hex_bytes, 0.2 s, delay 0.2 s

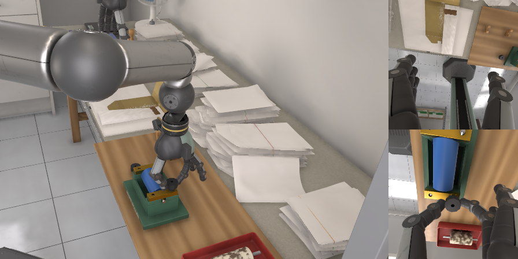R -15 611 739, -1 100 -1, 81 1 59, 23, tips 0 -22 145, 23 79 145, 0 19 146, -23 77 145. L -217 406 1177, 0 100 0, 48 0 -88, 126, tips 0 76 145, 23 -74 147, 0 -74 147, -23 -74 147. Base. Camera 726, 3 53 85, 100 -6 0

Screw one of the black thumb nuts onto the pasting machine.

7FC8027FD7FC7F5385C928007EE8028008008008008148048008008007FF8047FF800800800000800800800800800800800800800800800800800800800
